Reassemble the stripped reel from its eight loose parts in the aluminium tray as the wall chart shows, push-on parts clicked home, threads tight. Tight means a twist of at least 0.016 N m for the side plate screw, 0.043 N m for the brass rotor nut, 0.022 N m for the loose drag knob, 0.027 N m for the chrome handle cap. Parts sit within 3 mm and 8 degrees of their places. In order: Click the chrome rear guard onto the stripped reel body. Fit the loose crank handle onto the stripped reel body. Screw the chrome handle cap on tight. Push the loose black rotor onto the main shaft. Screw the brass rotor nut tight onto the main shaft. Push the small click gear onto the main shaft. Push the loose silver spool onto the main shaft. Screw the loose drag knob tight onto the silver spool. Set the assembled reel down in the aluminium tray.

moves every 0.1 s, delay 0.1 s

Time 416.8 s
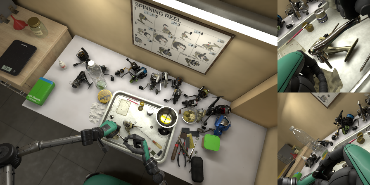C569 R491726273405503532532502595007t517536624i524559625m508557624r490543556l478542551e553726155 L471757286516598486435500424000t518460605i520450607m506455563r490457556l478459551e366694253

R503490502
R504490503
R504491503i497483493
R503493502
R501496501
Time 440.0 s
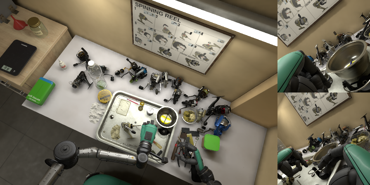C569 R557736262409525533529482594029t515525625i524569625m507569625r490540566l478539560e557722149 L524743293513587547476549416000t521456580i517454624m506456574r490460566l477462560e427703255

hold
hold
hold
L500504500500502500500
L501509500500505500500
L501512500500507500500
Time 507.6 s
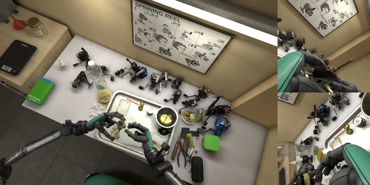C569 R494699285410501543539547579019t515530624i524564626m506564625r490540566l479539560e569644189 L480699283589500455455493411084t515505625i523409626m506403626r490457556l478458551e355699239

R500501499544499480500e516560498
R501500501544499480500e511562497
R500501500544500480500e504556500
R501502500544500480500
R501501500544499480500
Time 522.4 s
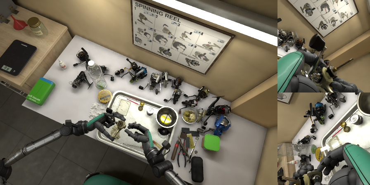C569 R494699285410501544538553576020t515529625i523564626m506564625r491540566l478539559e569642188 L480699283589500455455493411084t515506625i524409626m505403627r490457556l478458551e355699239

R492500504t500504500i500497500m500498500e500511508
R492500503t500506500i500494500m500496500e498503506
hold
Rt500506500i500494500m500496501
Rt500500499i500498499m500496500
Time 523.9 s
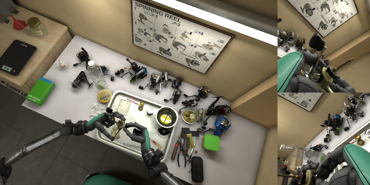C569 R492700286411501545542539582005t515536623i523557625m506556625r490540562l479539556e569645191 L480699283589500455455493411084t515506625i524409626m505403627r490457556l478458551e354699239

R500499500485500507500r500501498
R500499501471501514500
R499498500463501519500t501505499i500498500m500497499
R498498500461501520500t502505499i500498500r500501499l500500499
R498498500460501519500t502503500i500499500e499496500
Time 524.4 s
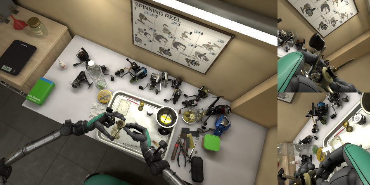C569 R492699286410501545530574560001t514539623i523555624m507554624r490541560l479540554e568640188 L480698283589500455455493411084t514506625i524409626m507403627r490457556l478458551e354699239

R498498501463501518500t502503499e504510502
R500500501475501511500i500498499m499497499
R500500501t502504498
Rt502505498i500498499m499496498r499500499
R499499501500500500500t502506498i499497499l500501499 Lt502467502i499517500m499516499
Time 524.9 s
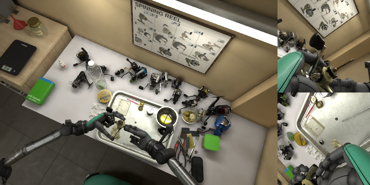C569 R492699286411501545513597523000t514541622i523555624m506553624r490542559l479540554e569643189 L480699284590500455456493411084t514505625i524409626m507403626r490457556l478458551e354699239

Rt501502500i499498500m500499499r500501498
Rt501501500i500499500m501500500r500500499
Rt501495501i500503500m501505501r500500502l501499502
Rt500489502i501508501m501510502r500497504l500499503
Rt500488502i501509501m500512502r500499506l500498506
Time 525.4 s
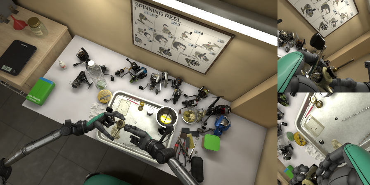C569 R492699286411501545512597522000t515540622i523556624m506553623r490542559l479540554e569643189 L480699284590500455456493411084t514505625i524409626m506403626r490457556l478458551e354699239

Rt500491502i500508501m500512502 Lt503467502
Ri500503500r500501503l501499504
Rt501496501m500502500r500500502
Rt501496501m500499500
Rt501495501
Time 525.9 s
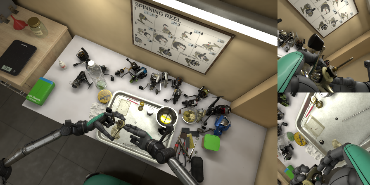C569 R492699286411501545512597523018t515532624i524564625m506566625r490541565l479539560e569643189 L480699283589500455455493411085t516506625i524409626m506403626r490457556l478458551e354699239

hold
Rt501495501
Rt501495501
Rt501495501
Rt501495501
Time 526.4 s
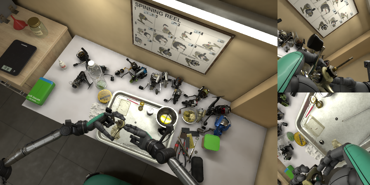C569 R492699286411501545512597523019t515530624i524564625m506564625r490541566l479539560e569643189 L480699283589500455455493411085t516506625i524409626m506403626r490457556l478458551e354699239

hold
Rt501494501
Rt501493501i500501500m500501500
R502499498t501492501
R507499496e506507493 Lt500467502
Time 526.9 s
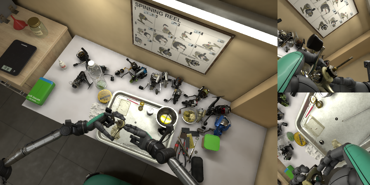C569 R492699286411501545512597522020t515529624i524565625m506565625r490541566l479539560e569643189 L480698283589500455455493411085t516506625i524409626m506403626r490457556l478458551e355699239

R513499493t500497500e510510487
R517500492t500503499e512513484
R517498492t499505499e512513482
R515497493t499503500i500499500m500499500e511515484
R512495495502496497500t500505500i500495500m500495500e507512489 L501502499501497501500
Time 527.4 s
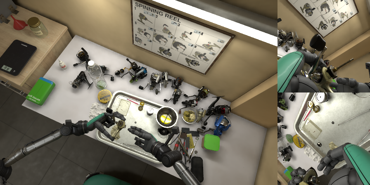C569 R499699282411501545513597523024t515526624i524565625m506565625r490541566l479539560e574650182 L480699283589500455455493411084t515506625i524409626m506403626r490457556l478458551e355699239

R510490499506492492500t500505500e504507494 L504503498502494502500
R507489502508489489500t500505500i500495500m500495500e502505499 L506507496502491503500
R505487504509489488500t500505500i500495500m500495500 L506506496502490502500
R504486505508489488500t500504500i500495500m500495500 L506507495502490502500
R503487504508489487500t500505500i500495500m500495500 L506507495501490502500
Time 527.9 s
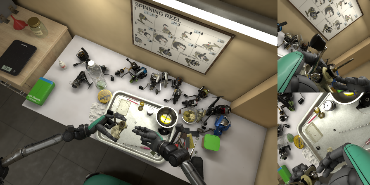C569 R503694282406511532523591535010t515533624i524558625m506558625r490541566l479539560e575651181 L483701282594504466467494406084t515506625i524409626m506403626r490457556l478458551e353693241

R503485505509489487500t500505500i500495500m500495500 L505506497502490502500
R503486505509489488500t500505500i500495500m500495500 L505507497502490503500
R503485504508489488500t500505500i500496500m500496500 L505508496502490503500
R503485504508489488500t500505500 L506507495502490502500
R502486505508489488500t500504499i499497499m500498499l500500499 L506507496502490502500
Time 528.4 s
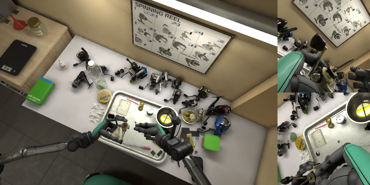C569 R505688284406529517533578553000t515540625i524551626m506551626r490541566l479539560e573648183 L485706281598508484484495401084t515506625i524409626m506403626r490457556l478458551e355687246

R500487506509488488500t501509497i498495498m500495498r500500498l500501498 L506506496502491503500
R497489506509488487500t501512496i498494498m499494497r500500497l501500497 L506507496501490503500
R495490507508489488500t500504498i500498499m500498499r500500497l501500497e491488510 L506508495501490502500
R492492508508490488500t500503499r500500497l501500497e490488512 L507507495502490502500e513509509
R491493509508489488500l500501498 L506507496502490502500
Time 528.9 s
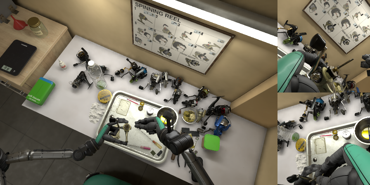C569 R504683286412546504536562570000t515542624i524550625m506550625r490540563l479539557e569644188 L488710280599513501502498400084t515506625i524409626m506403626r490457556l478458551e360691249

R490493510508489488500r500501498 L507505496502490502500
R489494509508489488500 L507507495501490502500
R488494509509489488500 L505505497501493502500t500467502
R489493509509489488500 L502502498501497501500
R489493509508489488500 L500500500
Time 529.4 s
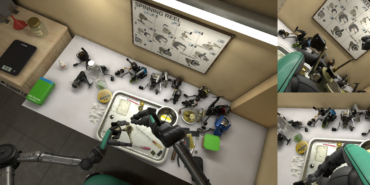C569 R499681291423564496532543584000t515542624i524550625m507550625r490541561l479540555e564640195 L491713279597516516516501401084t515506625i524409626m506403626r490457556l478458551e367695252

R489494509508490488500
R488494509508490488500
R488494509509489488500
R488495508509489488500e487491509
R487497507508489488500e487491508
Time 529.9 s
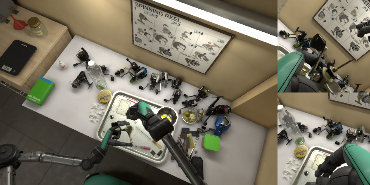C569 R494679296440580493522525594000t515542624i524550625m507550625r490541561l479540555e558637201 L491713279597516516516501401084t514506625i524409626m506403626r490457556l478458551e367695252

R485500505509489488500e487491508
R483504504509488487500
R481508502509488487500
R480509502509488487500
R479511501509488487500 Lt502467502
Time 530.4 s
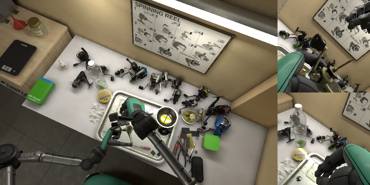C569 R486681298460592496506507600000t515542624i524550625m507550625r490541561l479540555e551634205 L491713279597516516516501401084t514506625i524409626m506403626r490457556l478458551e367695252

R479511501509488487500
R479512500509488487500
R480511500509488487500
R485508500507491491500
hold
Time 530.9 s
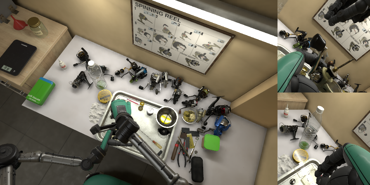C569 R477687299482598505485493599000t515542624i524550625m507550625r490541561l479540555e545632209 L491713279597516516516501401084t514506625i524409626m506403626r490457556l478458551e367695252

hold
hold
hold
hold
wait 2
R499506498e497497500
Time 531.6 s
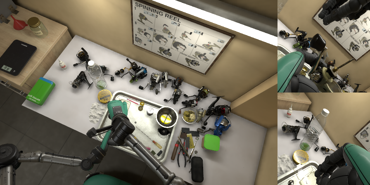C569 R476687299483598506483491598000t515542624i524550625m507550625r490541561l479540555e545632209 L491713279597516516516501401084t514506625i524409626m506403626r490457556l478458551e367695252

R499513496500501499500 Lt503467502
R499516494
R499514493
R500512491
R501509488
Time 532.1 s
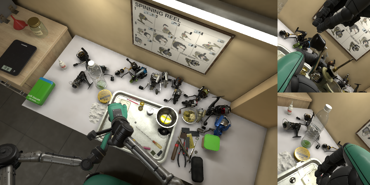C569 R476693297484599506484491598000t515542624i524550625m507550625r490541561l479540555e545631209 L491713279597516516516501401084t515506625i524409626m506403626r490457556l478458551e367695252

R502504485
R503501483500501500500
R503499482
R504498482
R503499483e507494489
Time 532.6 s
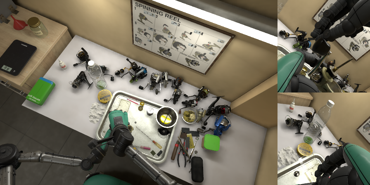C569 R477695289484599507485491598000t515542624i524550625m507550625r490541561l479540555e549629204 L491713279597516516516501401084t515506625i524409626m506403626r490457556l478458551e367695252

R503501483e507494489
R502502483e507496490
R503502483e508497490
R502503485e506498492
R501504487e505499494 Lt501467502
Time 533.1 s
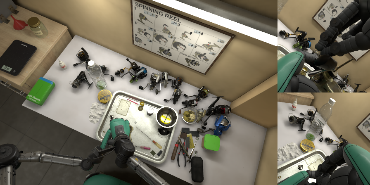C569 R478695281484599507485491598000t515542624i524550625m507550625r490541561l479540555e552627199 L491713279597516516516501401084t515506625i524409626m506403626r490457556l478458551e367695252

R501505488e504500495
R501504489e504499495
R501504491e503499496
R500504492
R500506493
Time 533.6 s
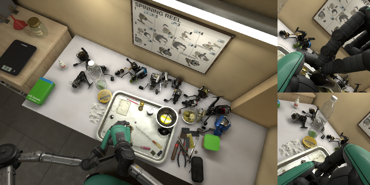C569 R479697276484599507485491598000t515542624i524551625m507550625r490541561l479540555e554627197 L491713279597516516516501401084t515506625i524409626m506403626r490457556l478458551e367696252

R500507493t501505498i499496499m499497498
Rm499496498
R499504496t501509497i497493498m499493497l500500499
Rt501512496i497491497m499491496r500501498l500501498
Rt502511495i497491496m499492496r500501497
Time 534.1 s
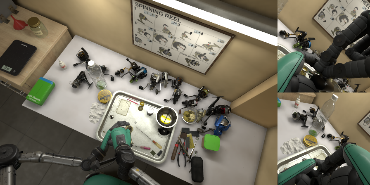C569 R479699274484598507485491598000t515546623i524551626m506551626r490541560l479540555e554627197 L491714279597515517517501401084t514506625i524409626m506403626r490457556l478458551e367696252

Rt501501499i499496498m500497498l500501498
Rt501497500i499498499m500499499
Rt501498500m500498499r500500501l500500501
Rt501500500i499496499m500496499r500499502
Rt502506497i498493497m500494497
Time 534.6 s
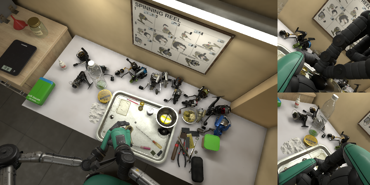C569 R479699274484599507485491598000t515546622i524552626m505552626r490542558l478541553e554627197 L491713279597515517517501401084t514506625i524409626m506403626r490457556l478458551e367696252

Rt502510496i498492497m499492497r499500499l500500499
R500498500t502509496m499493496
R500493502t501501500i499497499m500497499r500501497l500501498 Lt504467502
R501488503t501499500i499498499
R501486504t501502499i499497499m501498499r500501500
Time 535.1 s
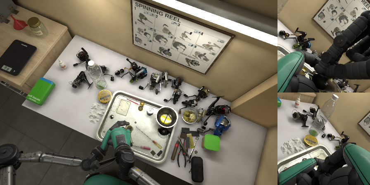C569 R479697275484599506485491598000t515546622i525550626m504550625r490542557l478541552e554627196 L491713279597515517517501401084t515506625i524409626m506403626r490457556l478458551e367696252

R502481502t500492502i501507501m501508501r500499502l501499502
R503476501t500470504i503526503m500529503r500498506l501499503e502494491
R507474500t500459503i500544500m501540501r500499504l500499505e504494489
R511477501500499500500t500463500i499531499m501530499l500499503e507498489
R518484501502493497500i497519497m501519497r500500502e512504488 Lt500467502
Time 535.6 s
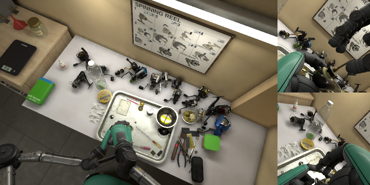C569 R481687275484599506484491598054t515514626i526583628m505582628r490541562l478541556e556625192 L491713279597516516516501401084t516506625i524409626m506403626r490457556l478458551e367695252

R525492503503486494500l500500502e517511488
R530496504504483493500i499504499r500500502l500500502
R533499505504482493500r500500502
R535501504504482493500r500500502
R536501504505482492500
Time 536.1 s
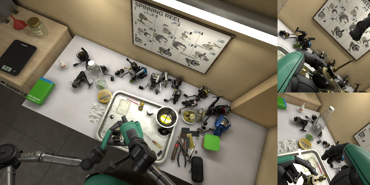C569 R495684277492599510460488591080t515499624i524594625m506594625r490541564l478540558e565633186 L491713279597516516516501401084t515506625i524409626m506403626r490457556l478458551e367695252

R535503504505482492500r500500501l501499501
R534505504505482492500
R532509504504482492500
R531514504504482492500e508516496
R528519504504483493500
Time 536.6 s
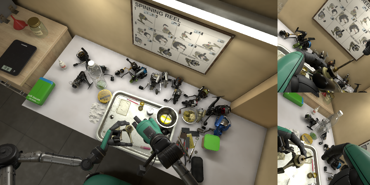C569 R513687279502599517433489573080t515499624i524594625m506594625r490541566l479539559e572644183 L491713279597516516516501401084t515506625i524409626m506403626r490457556l478458551e367695252

R527523503504484493500
R525528503504484493500
R524532503504485493500
R522535503504485494500
R521537502504485494500
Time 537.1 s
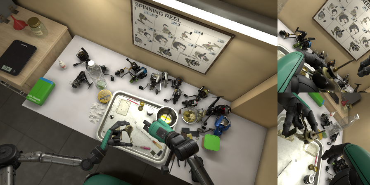C569 R527701281508596525415494552080t515499624i524594625m506594625r490541566l479539559e575654182 L491713279597516516516501401084t515506625i524409626m506403626r490457556l478458551e367695252

R520538502504485493500e502516502
R518537502504486493500e501514503
R514534502502491496500e500513504
R510532502501496499500e500513504 Lt500467502
R507529503
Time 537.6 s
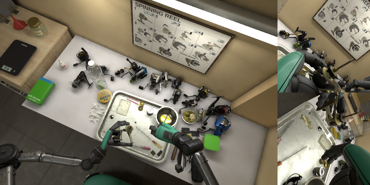C569 R536719283511594532405500533080t515499624i524594625m506594625r490541566l479539559e576661183 L491713279597516516516501401084t515506625i524409626m506403626r490457556l478458551e367695252

R506529502
R505528502
R505526501
R503517501
hold
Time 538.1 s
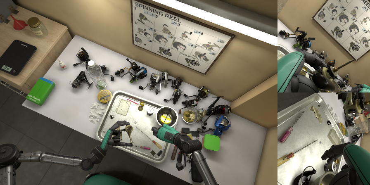C569 R539733284511594532405500532080t515499624i524594625m506594625r490541566l479539559e575667185 L491713279597516516516501401084t515506625i524409626m506403626r490457556l478458551e367696252

hold
hold
R501509502500498500500
R502519505500497500500
R502521506
R502515505e496504508
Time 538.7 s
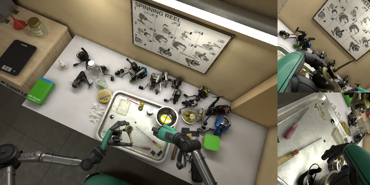C569 R539739285510594532405500530080t515499624i524594625m506594625r490541566l479539559e574671188 L491713279597516516516501401084t515506625i524409626m506403626r490457556l478458551e367696252

R501511504
R501510503
R501511503
R501510504
R501507503
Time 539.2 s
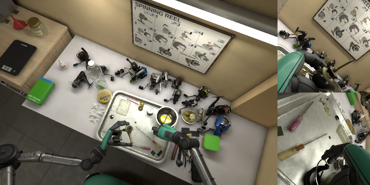C569 R540745287510594532405500530080t515499624i524594625m506594625r490541566l479539559e572673190 L491713279597516516516501401084t515506625i524409626m506403626r490457556l478458551e367695252

hold
hold
hold
Rt500506500i500494500m500495500
hold
Rt500506500i500494500m500495500
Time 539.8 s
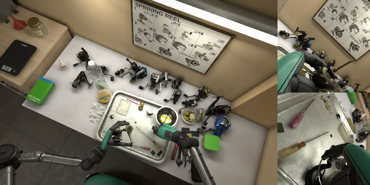C569 R540746288510594532405500530074t515502624i524591625m506592625r490541566l479539559e572673191 L491713279597516516516501401084t515506625i524409626m506403626r490457556l478458551e367695252

Rt500505500i500494500m500495500
Rt500506500i500494500m500495500
Rt500501500i500494500m501500500
Ri500495500m500501500
Rt500505500i500498500m500498500
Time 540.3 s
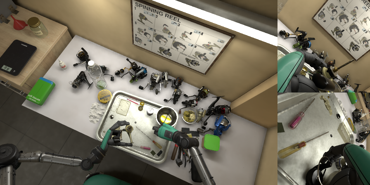C569 R540746288510594532405500530064t515506624i524583625m506589625r490541566l479539559e572673191 L491713279597516516516501401084t515506625i524409626m506403626r490457556l478458551e367695252

Rt501514500i499496500m500493500r500500498l500500498
Rt501522499i499493500m500490499r500500497
Rt501521498i499492499m500490498l501500497
Rt500521497i499490499m500487498r500500497
Rr500500497l501501498
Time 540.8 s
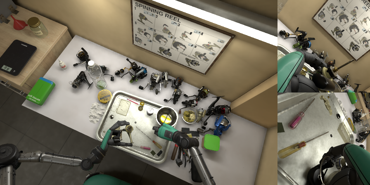C569 R540746288510594532405500530058t516510624i524579625m506588625r490540563l479539557e572673191 L491713279597516516516501401084t515506625i524409626m506403626r490457556l478458551e367695252

Rl500500498
Rt500519497i499492499m500485498r500500497l500500498
Rt501512498i500491499m500491499l500500498
Rm500490499r500501497l500501498
Rt501512497i500494499m500489498l500501498 Lt502467502i499517500
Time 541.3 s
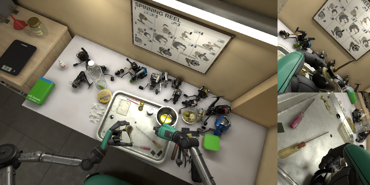C569 R540746288510594533405500530028t516528623i523566624m506577624r490540559l479540553e572673191 L491713279597516516516501401084t515506625i524409626m506403626r490457556l478458551e367695252

Rt501511497i500495499m500489498
Rt500507498i500494499m500493499r499501498l500501499
Rt500502500i500496500m500496500l500501499
Rt499495503i500500502m500498501
Rt499493503r500502499l500501499
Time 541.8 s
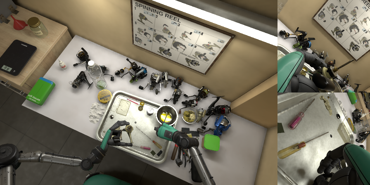C569 R540746288510594533405500530005t517541620i523558623m506566623r490542556l478541551e572673191 L491713279597516516516501401084t515506625i524409626m506403626r490457556l478458551e367695252

Rt499496502i500500501m500498500
Rt500500501i500498500m500497500
Rt500502500m500496500
Ri500498500
Rt500502499m500496499
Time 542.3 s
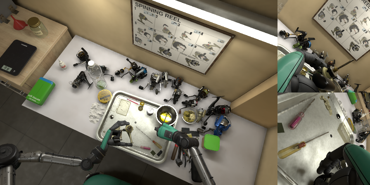C569 R540746288510594533405500530009t516537622i523558624m507565625r490543555l478542551e572673191 L491713279597516516516501401084t515506625i524409626m506403626r490457556l478458551e367695252

Rt500502500i500498500
Rm499496499
Rt500502500
Rt500504499i500498499m499495499
Rt500501499i500499499m500497499
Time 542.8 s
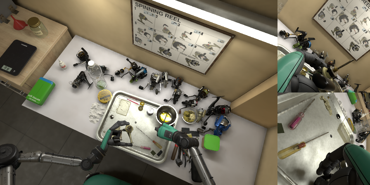C569 R540746288510594533405500530004t516540622i523556624m506563624r490543555l478542551e572673191 L491713279597516516516501401084t515506625i524409626m506403626r490457556l478458551e367695252

Rt500502499i500499499m500497499
Rt500503499i500499500m500497499
Rt500505498i500498499m500496498
Rt500499500i500501500m500499499
Rt500499500i499500500m500498499
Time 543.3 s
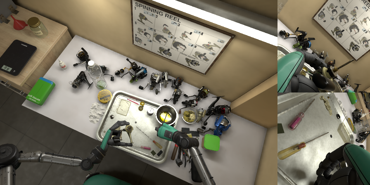C569 R540746288510594533405500530000t516543621i523554623m506560623r490543555l478542551e572673191 L491713279597516516516501401084t515506625i524409626m506403626r490457556l478458551e367695252

Rt500497501i500501500m500500501
hold
Rt500501500i500499500m500498500
Rt500498501i500501501m500499500
Rt500500501i500499501m500498500
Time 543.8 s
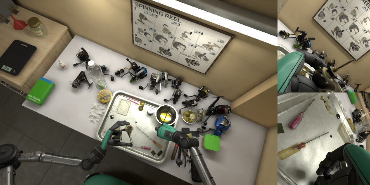C569 R540746288510594533405500530001t516541621i523555623m506561624r490543555l478542551e572673191 L491713279597516516516501401084t515506625i524409626m506403626r490457556l478458551e367695252

Rm500498499
Rt500501500i500498500m500497499
Rt500502500m500496499
Ri500498500
R499500499t500502499
